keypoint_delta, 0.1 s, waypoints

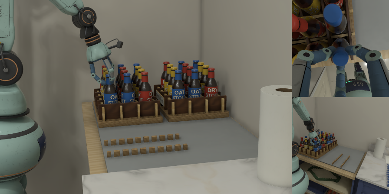R -152 330 1551, 31 95 3, -44 17 -88, 20, tips 0 -18 146, 16 9 146, -15 9 146. Base. Camera 511, -1 25 97, 100 3 0

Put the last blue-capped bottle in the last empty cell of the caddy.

R500501500501500503497501495t501533478i464474466m531480475 B500500500
